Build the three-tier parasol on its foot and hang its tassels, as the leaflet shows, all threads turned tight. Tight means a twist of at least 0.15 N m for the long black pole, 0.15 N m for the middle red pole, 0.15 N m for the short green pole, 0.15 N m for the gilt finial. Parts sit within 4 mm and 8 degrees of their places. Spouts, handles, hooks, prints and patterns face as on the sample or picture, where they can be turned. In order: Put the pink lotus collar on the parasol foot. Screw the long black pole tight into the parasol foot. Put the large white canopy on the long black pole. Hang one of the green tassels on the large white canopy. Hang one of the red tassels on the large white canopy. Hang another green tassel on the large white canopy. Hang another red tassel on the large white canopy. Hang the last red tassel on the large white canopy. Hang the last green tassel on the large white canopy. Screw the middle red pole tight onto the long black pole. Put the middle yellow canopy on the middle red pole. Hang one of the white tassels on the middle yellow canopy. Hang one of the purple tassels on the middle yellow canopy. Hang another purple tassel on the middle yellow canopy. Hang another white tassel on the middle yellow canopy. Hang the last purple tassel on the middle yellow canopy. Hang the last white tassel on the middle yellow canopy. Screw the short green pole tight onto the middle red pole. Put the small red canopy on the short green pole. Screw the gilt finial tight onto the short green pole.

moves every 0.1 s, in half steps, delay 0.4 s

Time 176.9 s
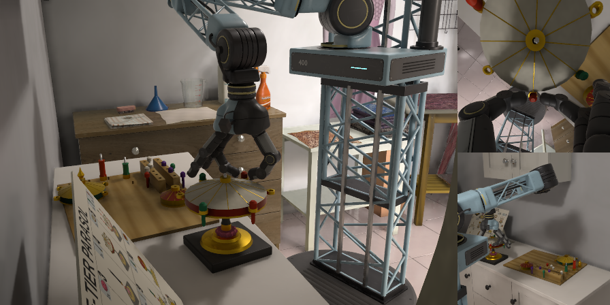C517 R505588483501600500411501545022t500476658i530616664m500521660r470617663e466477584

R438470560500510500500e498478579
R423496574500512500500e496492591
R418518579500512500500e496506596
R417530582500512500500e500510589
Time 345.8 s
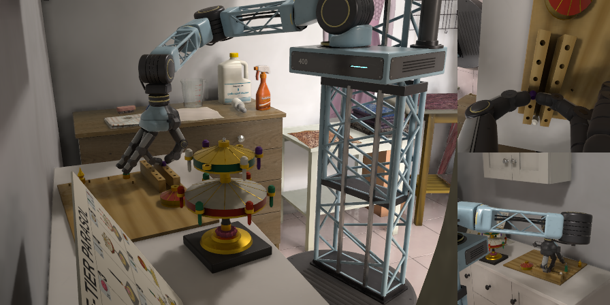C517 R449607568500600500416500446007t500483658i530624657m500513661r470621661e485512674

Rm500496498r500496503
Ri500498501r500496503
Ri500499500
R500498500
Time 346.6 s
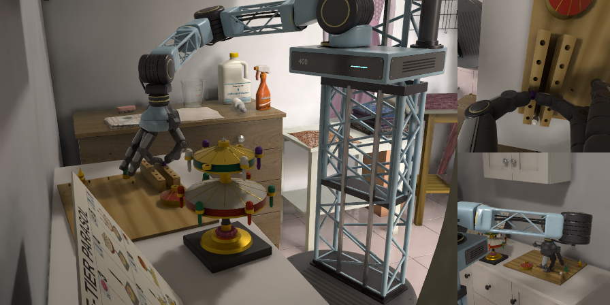C517 R449607568500600500416500446007t500483658i530612667m500512660r470612668e485512674

R505440487500504500500e496474495
R512430461500512500500
R521434432501518498500e468468455
R527444412501520498500e459478437
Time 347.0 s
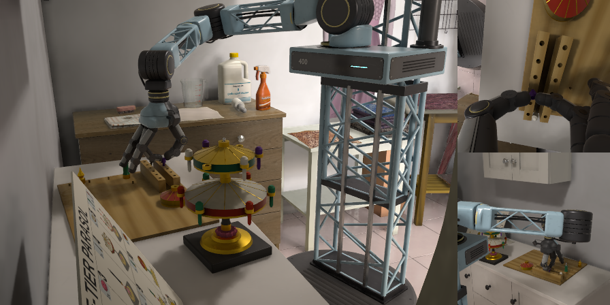C517 R448602568500600500416500446007t500483658i530607670m500512660r470611668e485508675

R533454402501522498500
R532458399500524500500e456486421
R532458399500526500500
R532458399498526499500e464482416
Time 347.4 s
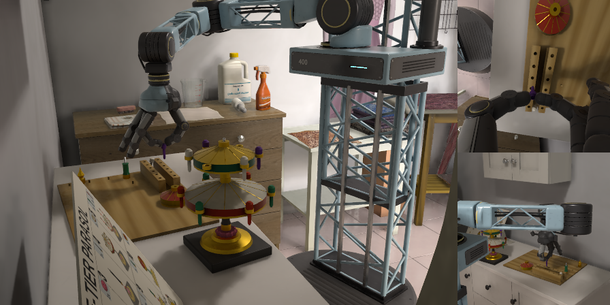C517 R451591561500600500412500452007t500483658i530606671m500512660r470611668e482503670

R532458399498524499500e466480411
R532456399498524499500e470484413
R531454401500524500500e472478405
R531456401500524500500e476478402
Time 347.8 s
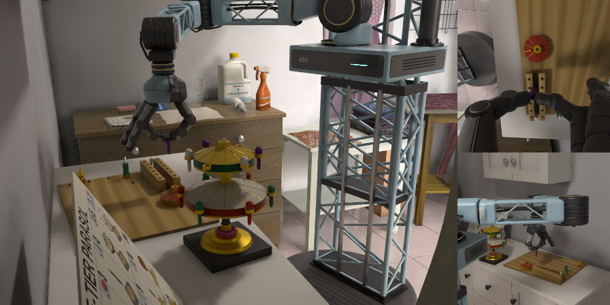C517 R457581541500600500405500468007t500483658i530606671m500512660r470611668e473499654

R532458399500524500500e480478403
R532456399498524499500e485478403
R533458402498526499500e489478403
R531458401500526500500e493478400
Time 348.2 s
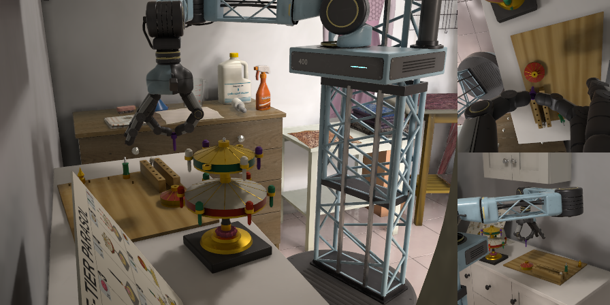C517 R464572520501600500401501485007t500483658i530606671m500512660r470611668e467495636

R532456399500524500500e497476401
R532456399499524502500e503472399
R531458401495524502500e506476410
R533456402489524503500e508478422
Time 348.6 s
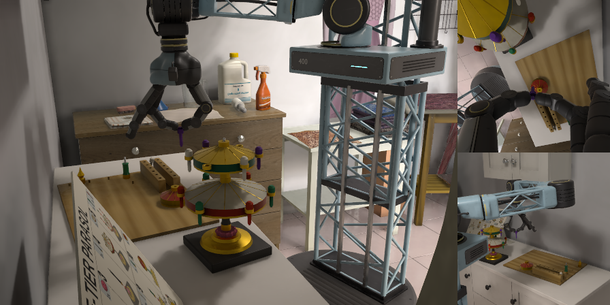C517 R470564500501600500400501503007t500483658i530606671m500512660r470611668e463490615

R533462402485524503500e509486430
R534476400486526504500e512490424
R532494399496524500500e518494405
R531512401509522496500e527502380
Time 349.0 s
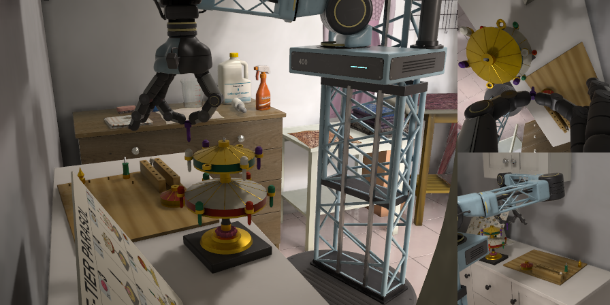C517 R476555479500600499402500520007t500483658i530606671m500512660r470611668e464485595

R522522421515516494500e526512394
R514530453508512498500e517514436
R504526484e505512478
R501514498
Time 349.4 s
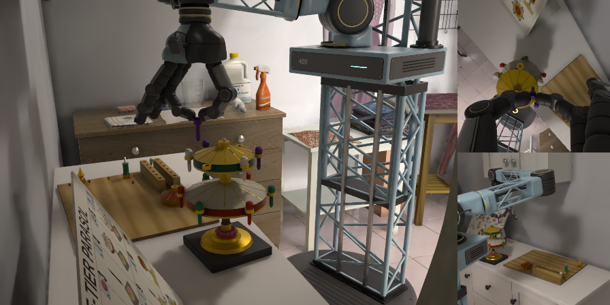C517 R483550459498600493407501537007t500483658i530606671m500512660r470611668e466482578

R500504500500502500500
hold
R500500500500500500500
R500500500
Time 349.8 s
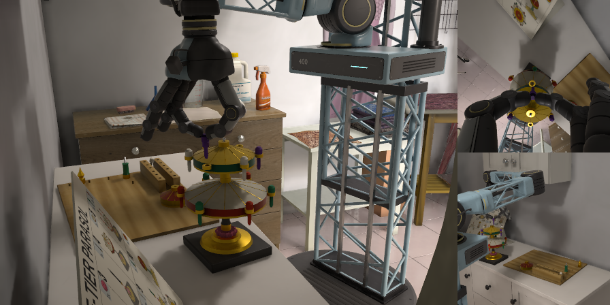C517 R486555448500600500411500546007t500483658i530606671m500512660r470611668e470485563

hold
hold
R499504497
R499508493
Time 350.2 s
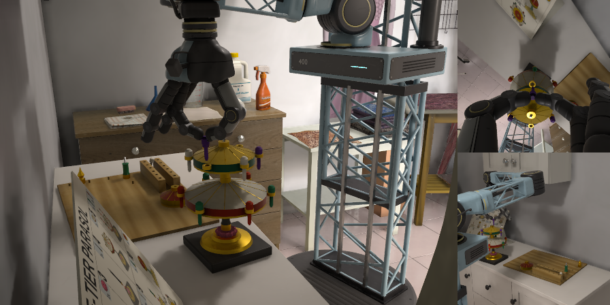C517 R486555448500600500411500546007t500483658i530606671m500512660r470611668e470485562

R500516491
R500522496
R499528502e497518501
R501532503e496522503
R501530503e496522503
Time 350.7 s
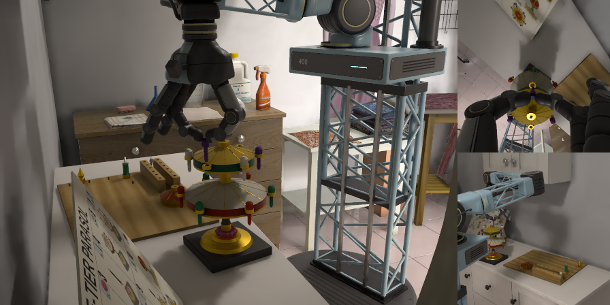C517 R486557447500600500411500546007t500483658i530606671m500512660r470611668e470485561

R502524501
R499514502
hold
hold
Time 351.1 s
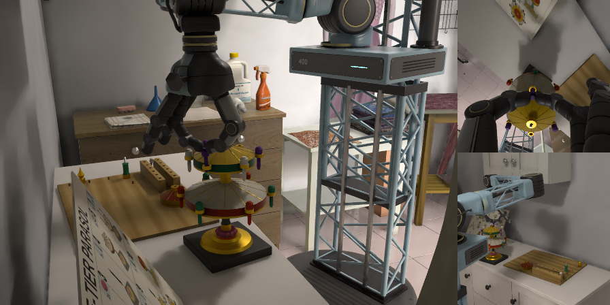C517 R486562447500600500411500546007t500483658i530606671m500512660r470611668e470488561

hold
Rt500501499m500498499
R500500500500498500500t500500499m500499500
Rt500499500m500501500
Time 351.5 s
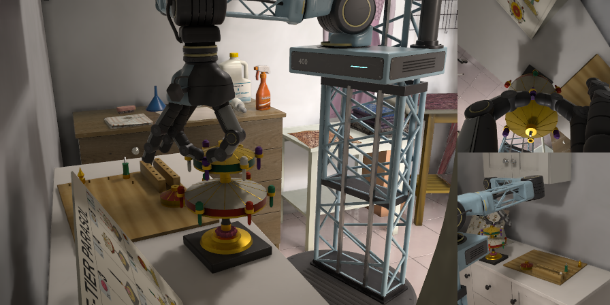C517 R486565447500600500411500546007t500483658i530606671m500512660r470611668e470490561

R500500500500500500500t500499500
R500500500500502500500t500498500i500501499m500502500r500501499
Rt500495500i500509494m500506500r500507495
Rt500493500i500514490m500509500r500510492
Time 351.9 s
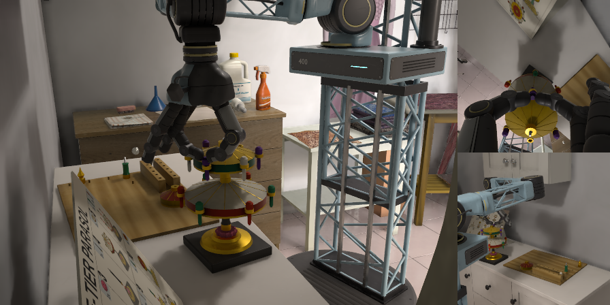C517 R486565447500600500411500545007t500482658i530606671m500512660r470611668e470490561

Rt500495500i500514490r500510492
Ri500509493m500504500r500505496
Ri500505496r500505496
R501490503i500502498r500504497
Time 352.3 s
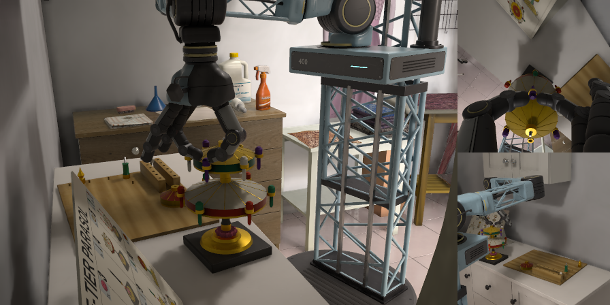C517 R486565447500600500411500546014t500479658i530611667m500516660r470615665e470490561

R498472508500502500500
R489460528500506500500i500502498e493478530
R478464561500510500500i500503497e484482559
R467476589500512500500e477486588
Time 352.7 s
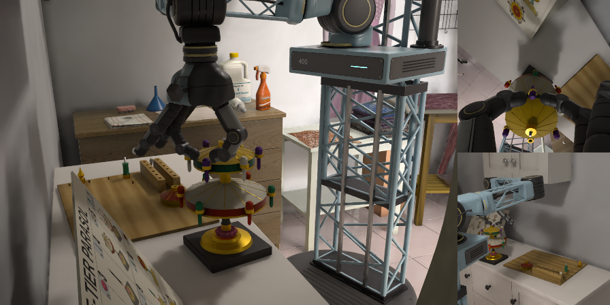C517 R486565447500600500411500546023t500476658i530623659m500522660r470623659e470490561

R461486604500514500500e477488606
R462498607501516498500i500504496e480494608
R462510607501516498500e485498608
R460518606501516498500e489504608
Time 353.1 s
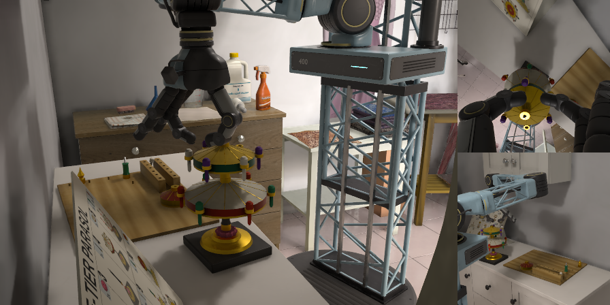C517 R483559455500600499414500550024t500475658i530622659m500522660r470624657e468487567

R460522606501514498500e494506604
R463528605501514498500e497512601
R463536601501516498500e501516598
R463542601500516500500e505518599
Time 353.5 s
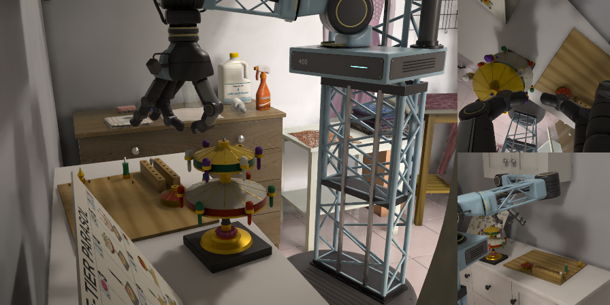C517 R476559476500600499419500559024t500475658i530622659m500522660r470624657e464485589

R463542601502514501500e509518596
R463542601502514501500e513518594
R464542599501516498500e516520591
R464542599501516498500e521518596
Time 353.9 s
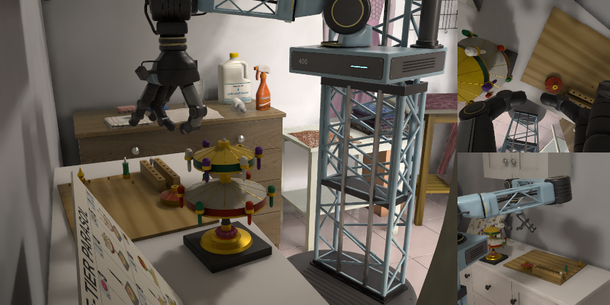C517 R467566500500600499427501569023t500475658i530622659m500522660r470624657e464488616

R463542601500514500500e525516589
R463542601502514501500e527518588
R464542599502514501500e530522587
R464540599502514501500e533516582
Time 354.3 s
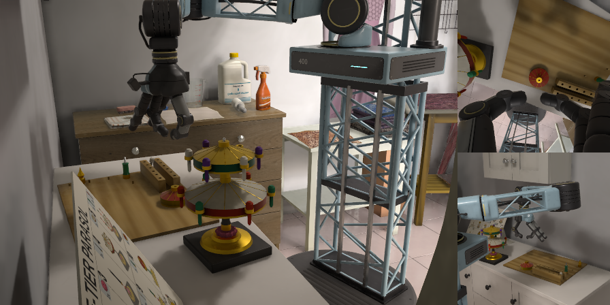C517 R461574518500600499434501575023t500475658i530622659m500522660r470624657e466491631

R463542601500516500500e536516581
R463542601500516500500e538518576
R463540601500516500500e539516571
R466546600502514501500
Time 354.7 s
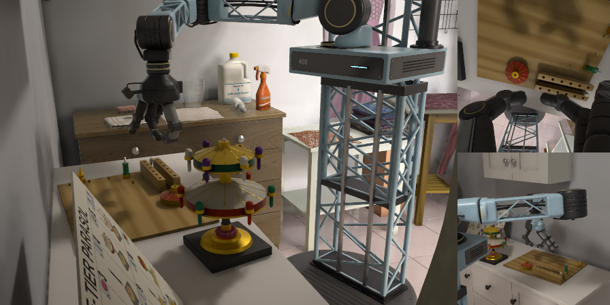C517 R452583541500600499443501582023t500475658i530622659m500522660r470624657e473496654

R463538598502514501500e540516565
R465544597502514501500e540524560
R466540591500512500500e540520556
R474540572500510500500
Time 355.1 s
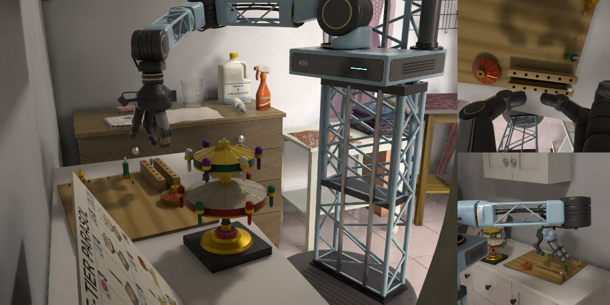C517 R446591559500600499451501587023t500475658i530622659m500522660r470624657e479499666

R484536542e516518520
R493528517502504501500e504516505
R498514504
hold
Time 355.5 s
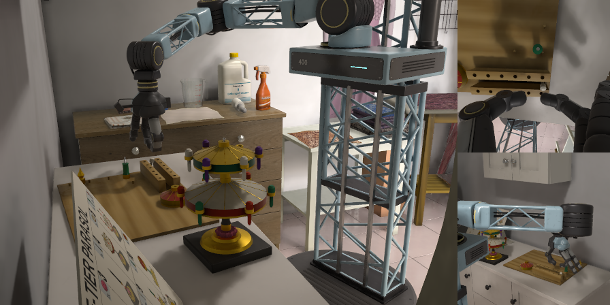C517 R439600578500600499459501591024t500475658i530622659m500522660r470624657e487503678

hold
R501500498
hold
hold
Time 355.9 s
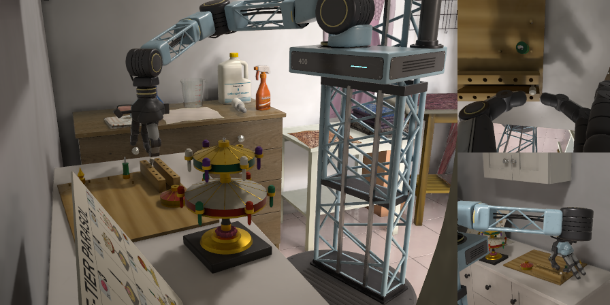C517 R437604582500600499462501592024t500475658i530622659m500522660r470624657e490506681

hold
R498512499
R496526498
R496532498
R498528499e499522497
R500518500
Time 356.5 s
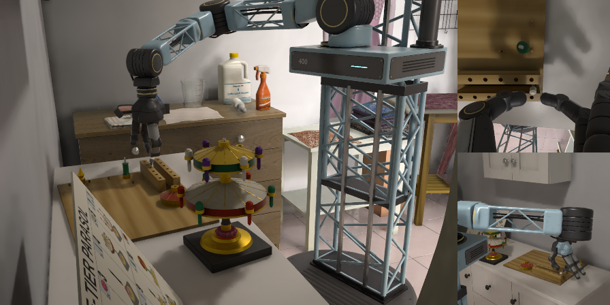C517 R437604582500600500461500592024t500475658i530622659m500522660r470624657e489506681

hold
hold
Rt500502500i500503498m500498500
Rt500505500m500495500
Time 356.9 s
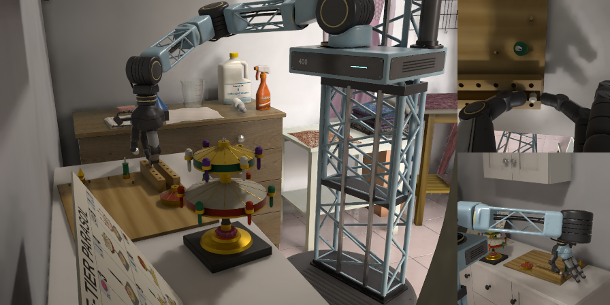C517 R437610581500600500461500592024t500475658i530622659m500522660r470624657e489508680

Rm500495500
Rt500504500m500495500
Rt500503500m500495500
Rt500503500m500495500
Rt500504500m500495500
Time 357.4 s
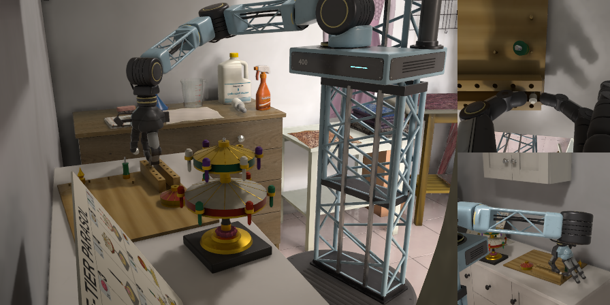C517 R437611581500600499461500592020t500477658i530624658m500520660r470624657e489510680

Rt500500499i500499501m500498498r500499501
Rt500501498i500493506m500497497r500493506
hold
Rt500503499i500492506m500495498r500492506
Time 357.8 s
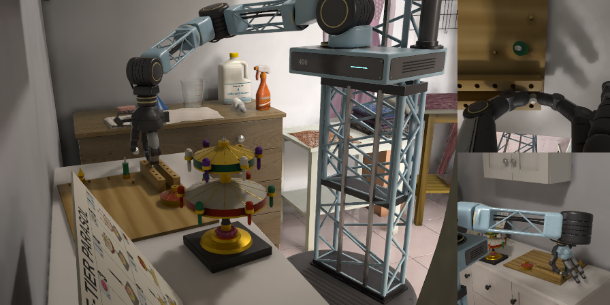C517 R437611581500600499461500592011t500480658i530625657m500515661r470624657e489509680

Ri500492506m500496499r500492506
Rt500502500i500492506r500493505
Rr500495504
Ri500497502r500497502
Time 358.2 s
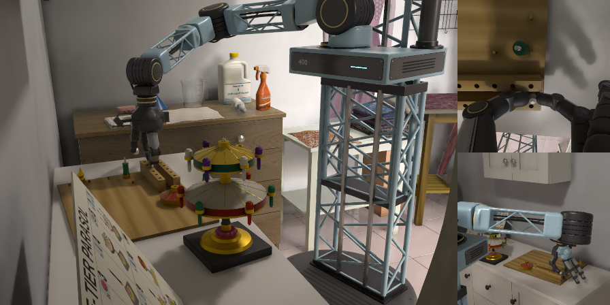C517 R437611581500600500461500592010t500480657i530620661m500514660r470619661e489510680

R500498500
R500490500
R500476500
R500460500
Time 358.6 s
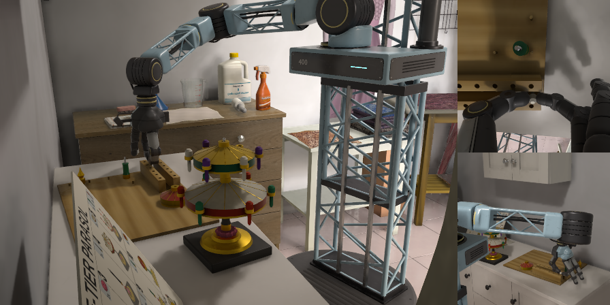C517 R437611581500600500461500592010t500481658i530611668m500514660r470611667e489509680

R500446500e501472507
R509436487500498500500e501468503
R525430463500492500500
R542436436500486500500e478466470
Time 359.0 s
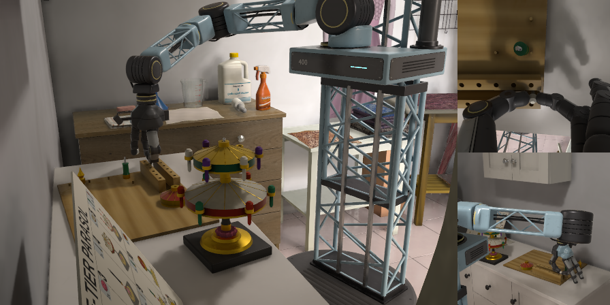C517 R437607581500600500462500592010t500481658i530610669m500514660r470610669e489506680

R552446417500484500500e469476456
R560460410501484498500e464482449
R561462408501482498500e463482446
R562460406498482499500e463482439
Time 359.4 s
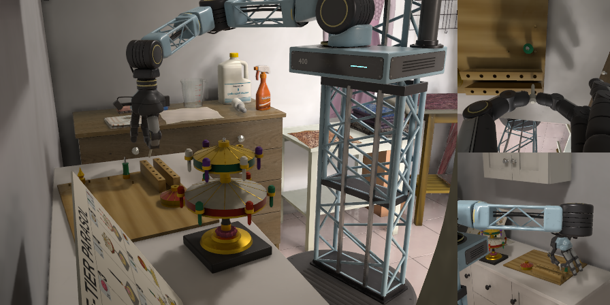C517 R439596579500600499460500591010t500481658i530610668m500514660r470610669e489501680

R562462406498482499500e463480434
R561462408498482499500e464482432
R562462406501480498500e462486423
R560458407501480498500e464484416
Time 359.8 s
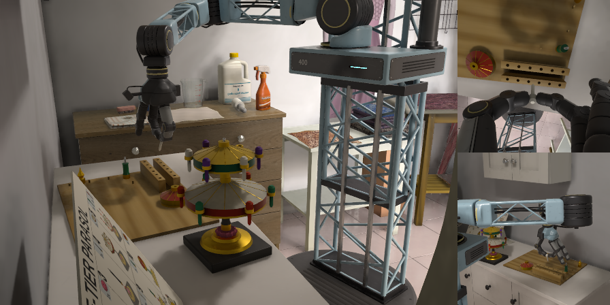C517 R450587561499600500449500586010t500481658i530610668m500514660r470610668e482496670

R561462408500482500500e466482416
R561460408498482499500e470482413
R563462409498482499500e473484412
R560462407498482499500e476484407
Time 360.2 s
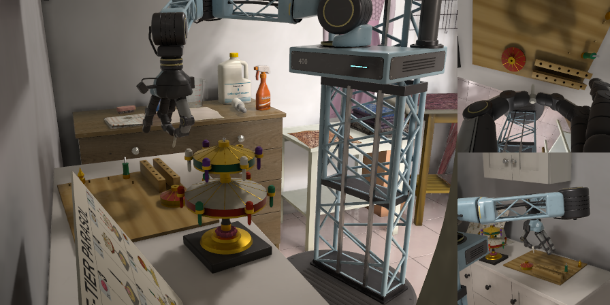C517 R463579542499600500438500579010t500481658i530610668m500514660r470610668e474492656

R560460407498482499500e479484400
R561460408501480498500e482480399
R561462408500480500500e487480399
R562462406498482499500e491482399
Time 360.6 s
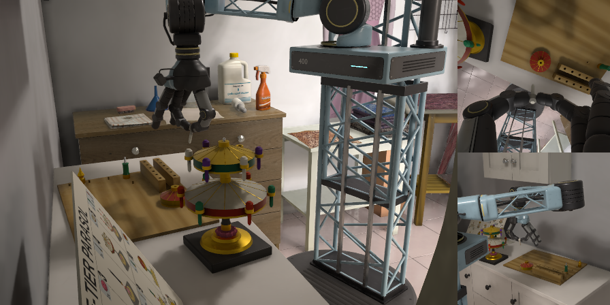C517 R475571524500600500429500570010t500481658i530610668m500514660r470610668e468488638

R561462408498482499500e496486395
R560462410500484500500e499486397
R557468413500484500500e503486402
R546486432498488499500e505494423
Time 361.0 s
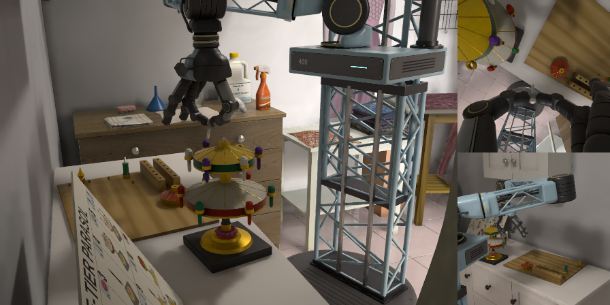C517 R488563505500600500420500560010t500481658i530610668m500514660r470610668e464484617

R526510460498492499500e503508454
R510520485498496499500e499518481
R501514498e498512499
hold
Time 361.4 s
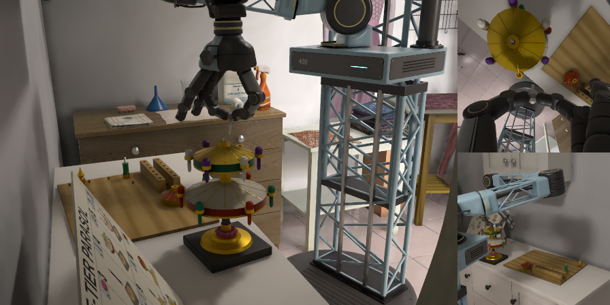C517 R500555486500600500413500550010t500481658i530610668m500514660r470610669e464480596

hold
hold
hold
R500500500
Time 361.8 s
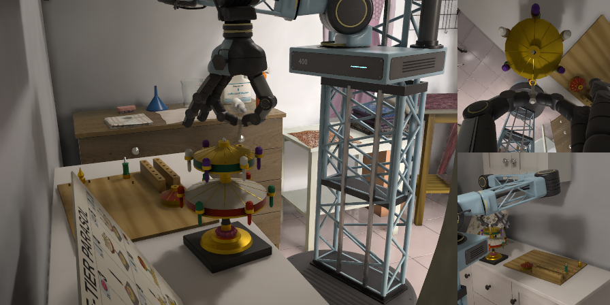C517 R503558481500600500411501546010t500481658i530610668m500514660r470610669e464482590

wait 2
R499502497505498498500
R499504497509498496500
R499506493515500493500
R498506492518500492500
R496506491518500492500e505510457
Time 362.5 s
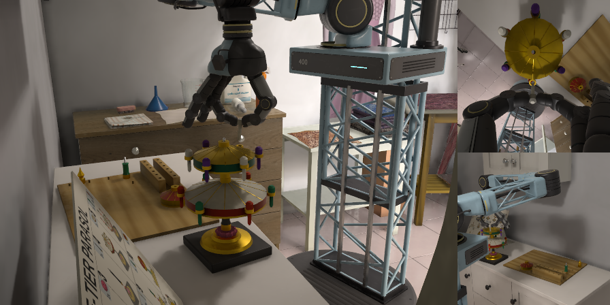C517 R503558481500600499411501546010t500481658i530610668m500514660r470610669e464482590

R497508494516500491500
R497514496513500493500
R499518497
R501526498
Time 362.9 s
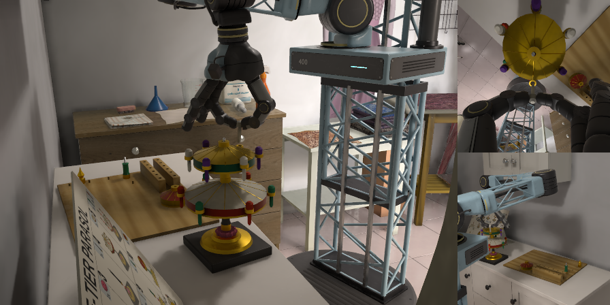C517 R503559480505599510411500546010t500481658i530610668m500514660r470610668e465482584

R500530500e498520495
R498530499
R499526497
R501514498
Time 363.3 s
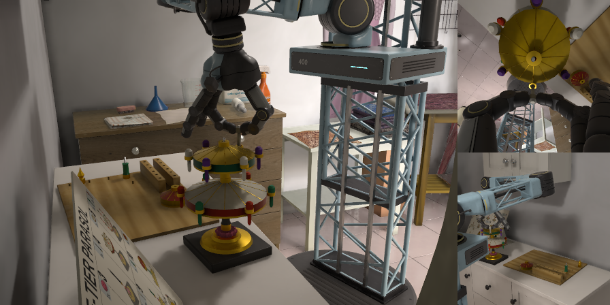C517 R503562479509598517411500546010t500481658i530610668m500514660r470610668e466484578

hold
R500500500
hold
hold
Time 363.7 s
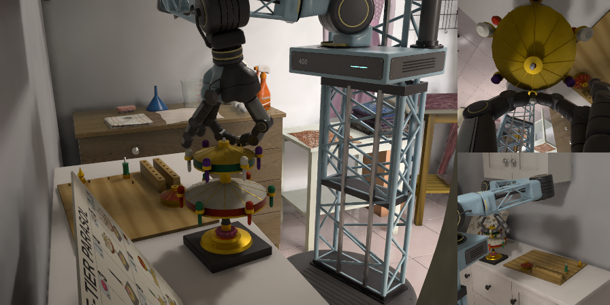C517 R502567479509598517411500546010t500481658i530610668m500514660r470610669e465488578

Rt500501499m500498499
R500498500500498500500t500499500m500499500
R500500500500500500500m500501500
R500500500t500499500
Rt500499500m500501500
Rt500498500m500502500
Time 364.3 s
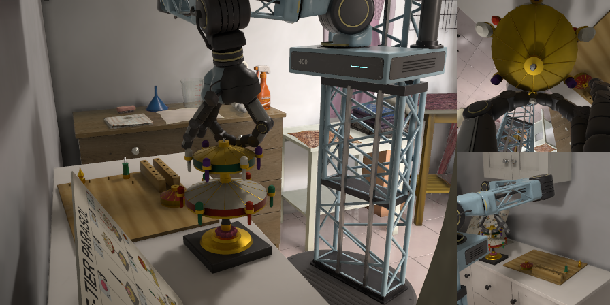C517 R502568479509598517411500546011t500480658i530610668m500514660r470610669e465488578

Rt500495500i500501499m500505500r500501499
Ri500508495m500507499r500508495
Rt500498500i500511492r500511492
Rt500502500i500510492m500501500r500510492
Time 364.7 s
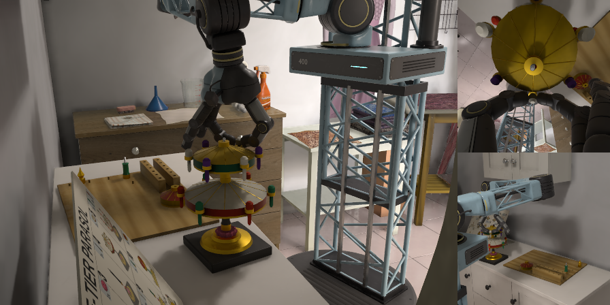C517 R502568479509598517411500546014t500479658i530610668m500516661r470610669e465488578

R500488500496500503500t500499500m500502500
R501472503488500505500t500496500i500503497m500504500e496486528
R489458517482492508500i500506494r500508493e493480555
R470456538479478509500i500507494m500503500e491480584
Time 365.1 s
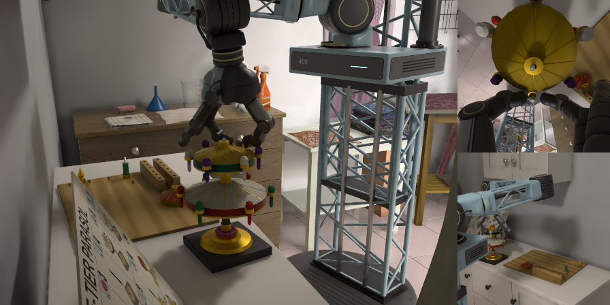C517 R502568479509598517411500546023t500475658i530618663m500522660r470618663e465488578

R448472558480466507500r500505496e490492606
R434502576484460505500i500505496e490516622
R424524581490456501500i500503497e494530615
R423536583497452501500e499530606
